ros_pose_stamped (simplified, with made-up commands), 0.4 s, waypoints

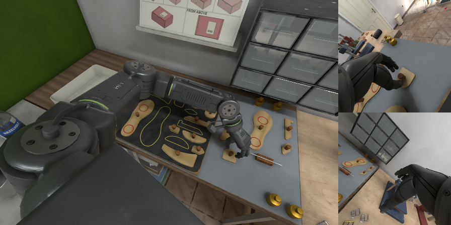R 399 -340 292, 33 9 -94, 91 24 34, 81, tips 13 -10 103, 18 89 104, 3 90 105, -11 90 102, -24 88 86. L 456 18 56, 0 0 -100, 9 100 0, 30, tips 13 -18 104, 20 -60 106, 5 -61 105, -8 -33 56, -18 -33 50. Base. Head 40 52. Camera 110 48 612, 47 40 -79, 64 -77 0
right_pose: {position: {x: 0.3987, y: -0.3401, z: 0.2920}, orientation: {x: 0.600, y: 0.781, z: 0.138, w: 0.105}}
right_gripper: {position: 0.0806}
right_thumb: {thumb_x: 0.0126, thumb_y: -0.0104, thumb_z: 0.1033}
right_index: {index_x: 0.0177, index_y: 0.0890, index_z: 0.1043}
right_middle: {middle_x: 0.0033, middle_y: 0.0897, middle_z: 0.1053}
right_ring: {ring_x: -0.0105, ring_y: 0.0899, ring_z: 0.1022}
right_little: {little_x: -0.0237, little_y: 0.0879, little_z: 0.0857}
left_pose: {position: {x: 0.4560, y: 0.0179, z: 0.0563}, orientation: {x: -0.045, y: -0.999, z: -0.001, w: 0.001}}
left_gripper: {position: 0.0302}
left_thumb: {thumb_x: 0.0128, thumb_y: -0.0177, thumb_z: 0.1043}
left_index: {index_x: 0.0198, index_y: -0.0603, index_z: 0.1057}
left_middle: {middle_x: 0.0053, middle_y: -0.0607, middle_z: 0.1054}
left_ring: {ring_x: -0.0084, ring_y: -0.0334, ring_z: 0.0557}
left_little: {little_x: -0.0181, little_y: -0.0331, little_z: 0.0496}
base: {forward: 0.0000, left: 0.0000, turn_left: 0.000}
head: {pan: 0.699, tilt: 0.908}

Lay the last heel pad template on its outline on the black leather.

right_pose: {position: {x: 0.3990, y: -0.3408, z: 0.2916}, orientation: {x: 0.600, y: 0.781, z: 0.138, w: 0.106}}
right_thumb: {thumb_x: 0.0125, thumb_y: -0.0103, thumb_z: 0.1033}
right_ring: {ring_x: -0.0106, ring_y: 0.0899, ring_z: 0.1022}
left_pose: {position: {x: 0.4562, y: 0.0182, z: 0.0380}, orientation: {x: -0.045, y: -0.999, z: -0.001, w: 0.001}}
left_gripper: {position: 0.0183}
left_thumb: {thumb_x: 0.0128, thumb_y: -0.0227, thumb_z: 0.1043}
left_index: {index_x: 0.0198, index_y: -0.0518, index_z: 0.1057}
left_middle: {middle_x: 0.0053, middle_y: -0.0542, middle_z: 0.1054}
left_ring: {ring_x: -0.0085, ring_y: -0.0333, ring_z: 0.0556}
left_little: {little_x: -0.0178, little_y: -0.0331, little_z: 0.0488}
base: {forward: 0.0000, left: -0.0001, turn_left: 0.000}
